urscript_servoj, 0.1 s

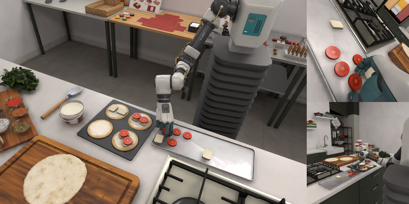R joints 21 23 86 35 -72 -21, 541 -347 18, 0 0 -100, 95 32 0, 51, tips 15 14 124, 24 80 125, 6 79 125, -9 40 66, -22 39 60. Torso joints 449. Base. Camera 1235 -316 758, -76 -11 -64, -20 98 6
servoj([0.3652, 0.4023, 1.4923, 0.6163, -1.2552, -0.3631])
rq_move(120)
set_thumb([0.015, 0.014, 0.124])
set_index([0.024, 0.080, 0.125])
set_middle([0.006, 0.079, 0.125])
set_ring([-0.009, 0.040, 0.066])
set_little([-0.022, 0.039, 0.060])
set_torso([0.449])
set_base([0.000, 0.000, 0.0000])

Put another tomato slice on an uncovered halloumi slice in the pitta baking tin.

servoj([0.3650, 0.4010, 1.4907, 0.6148, -1.2540, -0.3636])
set_thumb([0.015, 0.013, 0.124])
set_index([0.024, 0.079, 0.125])
set_little([-0.021, 0.039, 0.060])
